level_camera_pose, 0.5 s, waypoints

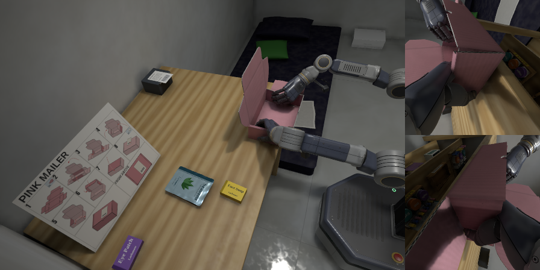R 234 813 858, -68 67 31, -44 -2 -90, 0, tips 15 36 124, 21 50 125, 4 50 125, -12 49 122, -27 49 109. L 128 809 644, -59 78 23, -39 -2 -92, 5, tips 12 -47 123, 21 -67 124, 4 -67 125, -13 -67 122, -28 -78 110. Base. Camera 1613, -10 76 65, 99 14 0
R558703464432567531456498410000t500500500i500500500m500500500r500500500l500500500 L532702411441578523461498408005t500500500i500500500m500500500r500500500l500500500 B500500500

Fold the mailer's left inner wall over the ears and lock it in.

R558707465431565531457498410000t501513496i499493497m500498499r500499499 L532708411442578523460497408000t504492497i500497501m500502500r500502500l500498500
